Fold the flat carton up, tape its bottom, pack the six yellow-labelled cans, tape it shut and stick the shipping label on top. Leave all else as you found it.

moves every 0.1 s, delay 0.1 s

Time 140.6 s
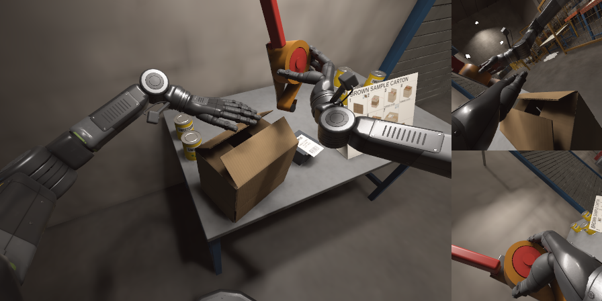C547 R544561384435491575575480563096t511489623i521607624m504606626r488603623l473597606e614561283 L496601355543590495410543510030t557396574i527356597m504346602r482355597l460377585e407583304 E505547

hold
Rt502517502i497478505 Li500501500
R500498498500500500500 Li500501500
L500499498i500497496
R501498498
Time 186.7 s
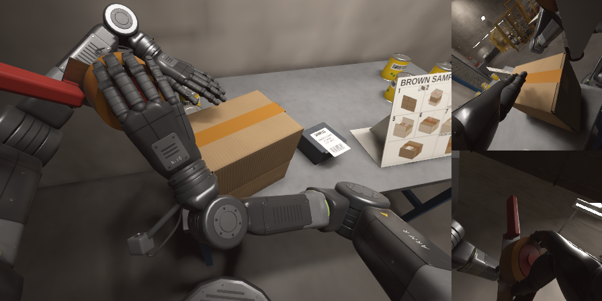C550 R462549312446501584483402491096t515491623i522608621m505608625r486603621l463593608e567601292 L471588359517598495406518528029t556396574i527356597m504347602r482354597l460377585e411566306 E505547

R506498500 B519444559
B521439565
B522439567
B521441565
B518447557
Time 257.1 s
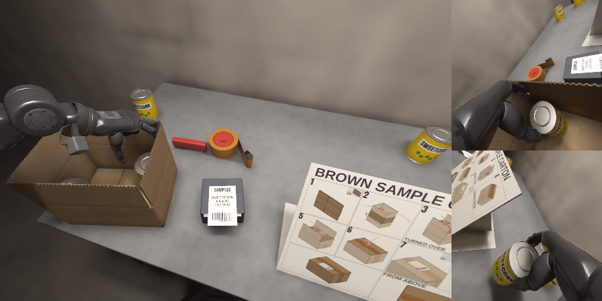C550 R667605282495600508446491583078t515502625i524595626m506594625r490542557l478541552e633551205 L440597334506600507428509431091t515505624i525398625m506399625r490457556l478458551e365559260 E505547

R499440501 L496452498i499501500r500501501l500501501
R499436501 L497464499t500501500i499502500r500501502l500500503
R499437501 L497476499m500499500r500502506l500501504
R499437501 L498485500t500501500m500499500r500501504l501502506
R498436501 L498488501t500501500
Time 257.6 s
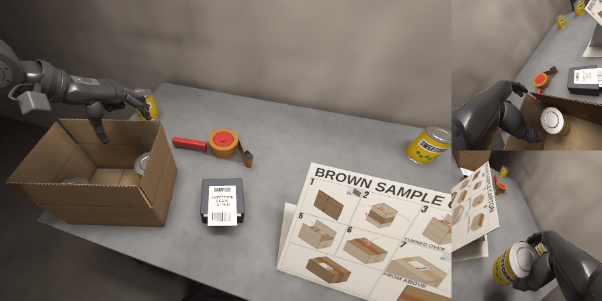C550 R667576282495600508446491583078t515502625i524595626m506594625r490542556l478542551e634550208 L439581333506600506428508431092t515506624i524400625m506400625r490459560l478459555e365557262 E505547

R498436501 L499489501r500502503l501501502
R498442501 L499490501r500502503l501500502
R498462501t501531498i499485501m500487499r499501499 L499493501r500501503
Lr500500502
R499496501 Ll500500501
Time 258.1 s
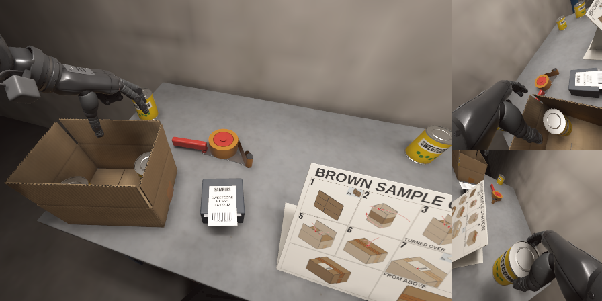C550 R667555282495600508446491584078t515501625i524595626m506594625r490543556l478542551e635550220 L439577333506600506428508431092t515507624i524400625m506399625r490461564l479460559e366556263 E505547

L499500499r500499501
Rt501532497i499484501m500486499 Lr500499501
Lr500499501
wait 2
R497497500 L497500501
hold
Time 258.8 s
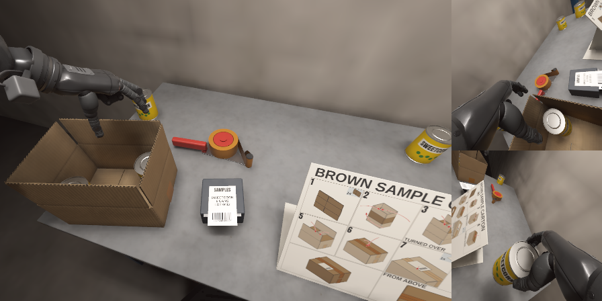C550 R667555282495600507446491583078t515501625i524595626m506594625r490543556l478542551e635550221 L439577333506600506428508431092t515507624i524400625m506399625r490460566l478461559e366556263 E505547

R497497500
Rt501530498i499485501m500487499
hold
hold
B498504498
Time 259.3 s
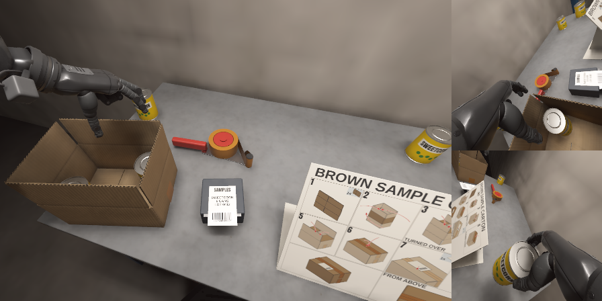C550 R666555282495600507446491583078t515501625i524595626m506594625r490543556l478542551e635550220 L439577333506600506428508431092t515507624i524400625m506399625r490460566l478461559e365556263 E505547

B493514492
B486529485
B479542478
B475551473
R493494496 B473554471
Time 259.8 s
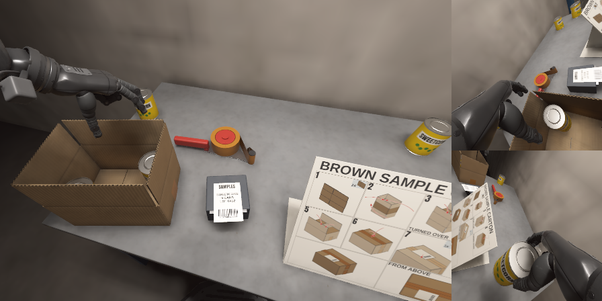C550 R665555282495600507446491583078t514501624i524595626m506594625r490543556l478542551e630550216 L437577333505600506428508431092t515507624i524400625m506399625r490460566l478461559e361556261 E505547

B474552473
B477546476
B484535482
B491520489
B498510494
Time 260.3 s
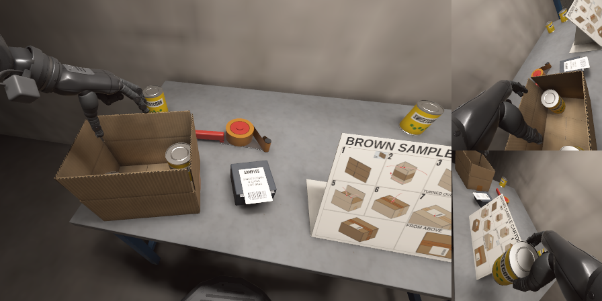C550 R667554282495600508446491583078t514501624i524595626m506594625r490543556l478542551e636550221 L439577334506600506428509431092t515507624i524400625m506399625r490460566l478461559e367557265 E505547

B507511493
B517523486
B526535478
B532544473
Rt503530498i498486501 B535549471
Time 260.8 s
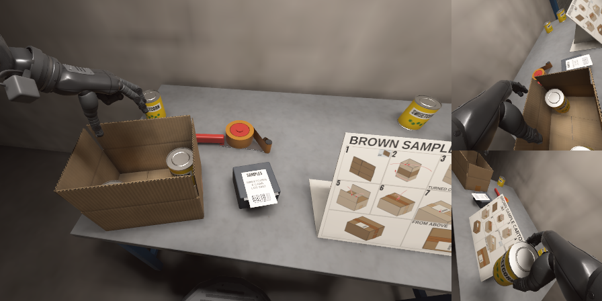C550 R665555283495600508446491583078t514501624i524595626m506594625r490543556l478542551e630550221 L437577334505600506428508431092t515507624i524400625m506399625r490460566l478461559e361556267 E505547

B534548472
B529540475
B522530481
B512517489
hold
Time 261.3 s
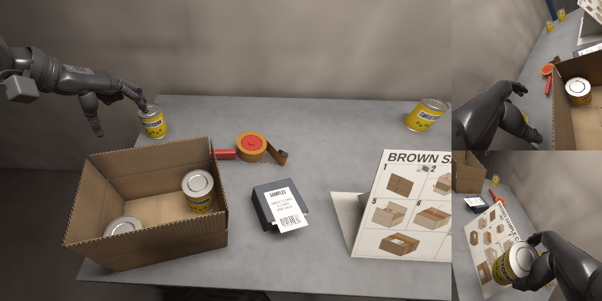C550 R667554282496600507446492583079t516501625i523595626m506594625r490543556l478542551e637550219 L439578333506600506428508431092t515507624i524400625m506399625r490460566l478461559e367556262 E505547

hold
hold
Rt500530498
hold
R496496503
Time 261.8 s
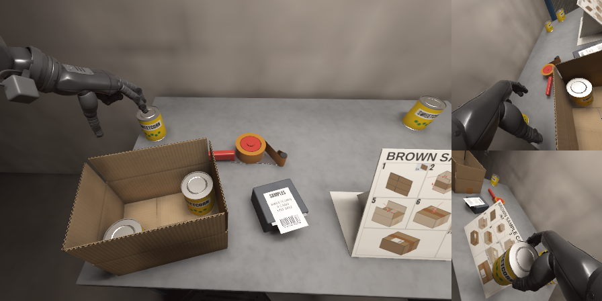C550 R666555282495600508446491583079t515501625i523595626m506594625r490543556l478542551e635550220 L439577334506600506428508431092t515507624i524400625m506399625r490460566l478461559e365556263 E505547

hold
hold
hold
R473489503500498500500 L497502507499499500500
R445481507500497500500 L495505516499497501500
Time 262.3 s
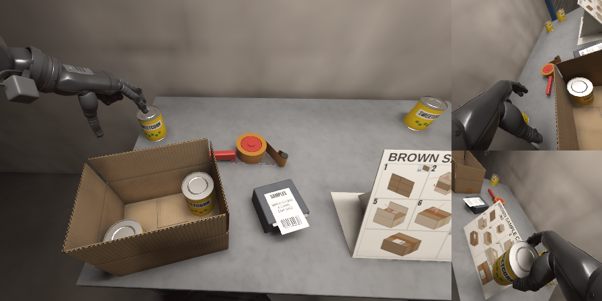C550 R666555282495600508446491583079t515501625i523595626m506594625r490543556l478542551e635550220 L439577333506600506428508431092t515507624i524400625m506399625r490460566l478461559e365556263 E505547

R426479509500496500500 L493508521498497501500
R424482509500496500500 L493508521498497501500
R426486509500495501500 L494507521498497501500
R427488509500495501500 L496507521499496502500
R427490510500496501500 L496507521499496502500
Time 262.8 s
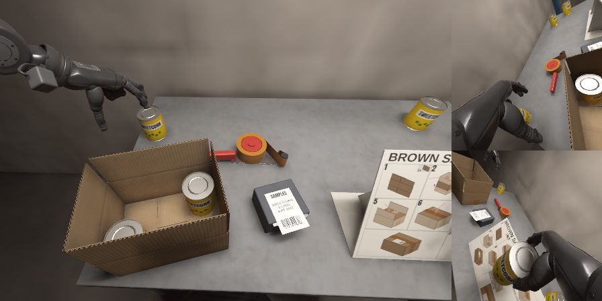C550 R633548286495600507439492579079t514501624i523595626m506594625r490543556l478542551e634549209 L436581343504600503431505427092t515507624i524400625m506399625r490460566l478461559e369559271 E505547

R425491510500496501500 L495507521499496501500
R425492509501496501500 L495507521499497501500
R425493509501495501500 L495507521498497501500
R425494509500495501500 L495507521498497501500
R426494510500495501500 L494506521499496501500
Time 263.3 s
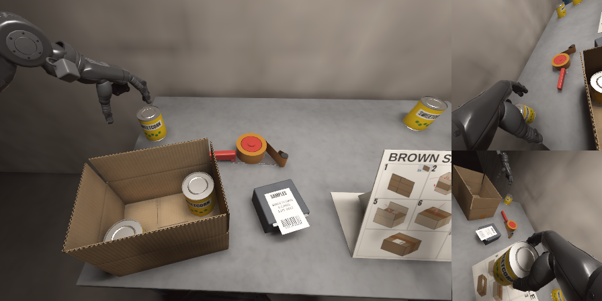C550 R597545290495600506434492574079t514501624i523595626m506594625r490543556l478542551e635549218 L434584353501600500436501423092t515507624i524400625m506399625r490460566l478461559e373561278 E505547

R427495510501496501500e500500554 L495507521499496502500
R426496510501496501500e496495558 L495507520499496502500e506501508
R427498509500496501500 L495507520498497501500
R426499509500496500500 L495506520498497501500
R426499508500496500500 L496506521499497501500
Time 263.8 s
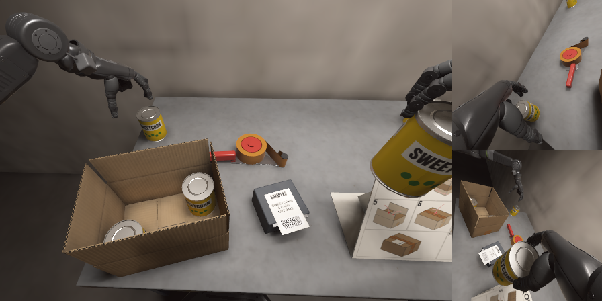C550 R561545295494600506429492569079t514501624i523595626m506594625r490543556l478542551e632547248 L432588363500600497440497420092t515507624i524400625m506399625r490460566l478461559e378562284 E505547

R426500509500495501500e470482569 L495506520499496502500
R427501508501495501500 L495507520499496502500
R427502508501495501500 L495506519499497502500
R428502507501496501500 L496505519499497501500
R427503508500496501500 L496505519499497501500
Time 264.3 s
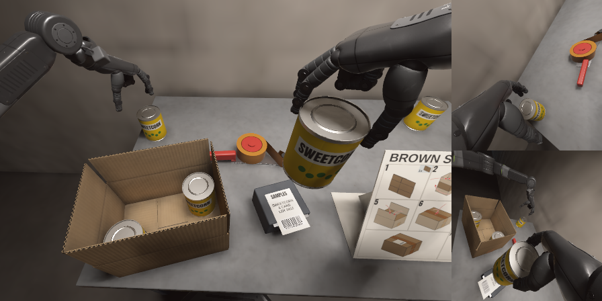C550 R525547298494600505423492564079t514501624i523595626m506594625r490543556l478542551e613538279 L430592373497600494445493417092t515507624i524400625m506399625r490460566l478461559e384562290 E505547

R428505508500496500500 L496506520499496501500
R429506509501496501500e441485538 L496506520499496502500
R429507508501496501500e442488532 L496506519498496502500
R429509508501496501500e440493528 L497505519498497502500
R430512509501496501500e438496523 L497505519499497502500
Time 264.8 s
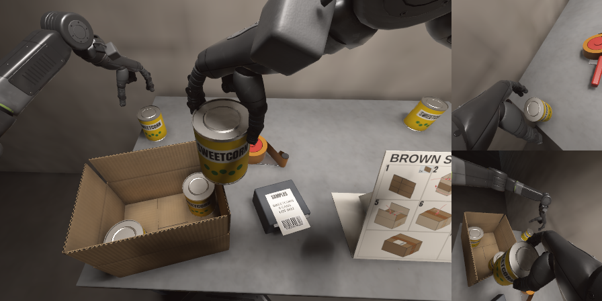C550 R490551302494600504419492558079t514501624i523595626m506594625r490543556l478542551e584531298 L428596383496599490451489414092t515507624i524400625m506399625r490460566l478461559e392562297 E505547

R430514510501496501500 L497505519499497502500
R431514509501496501500 L497505519499497501500
R436514508501496501500 L498505517499497501500
R459508505501497501500 L499502510
R483502503
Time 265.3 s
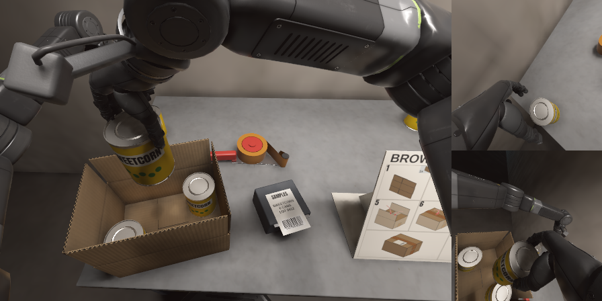C550 R457559306494600504415493552079t514501625i523595626m506594625r490543556l478542551e556532304 L426599392495599487455486412092t515507624i524400625m506399625r490460566l478461559e402560303 E505547

R501497501 L501498499
hold
hold
hold
hold
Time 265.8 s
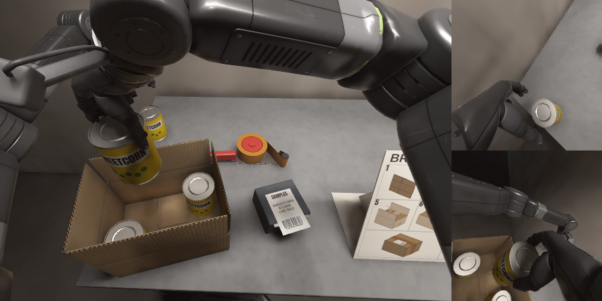C550 R455559306493600505415492551079t514501624i523595626m506594625r490543556l478542551e555532304 L426599393494599488455486412092t515507624i524400625m506399625r490460566l478461559e401560304 E505547

R502497499 L502498498
R504496498
hold
L501498498
hold
